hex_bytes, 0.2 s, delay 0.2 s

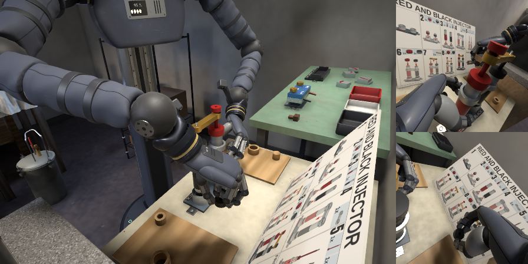R 26 340 344, -1 100 0, 100 1 -3, 19, tips 15 30 124, 23 65 126, 6 63 125, -10 42 57, -22 42 51. L 36 369 547, -67 57 -47, -57 0 82, 52, tips 15 -13 124, 24 -80 125, 6 -80 125, -10 -40 66, -21 -39 60. Base. Camera 475, -3 47 88, 100 6 0

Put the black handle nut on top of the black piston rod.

88A8767428047F54D1F367F87F780980180B80C80081480B80080080080080080080080080080080080075C800800800800800800800800800800800800800800800800800800
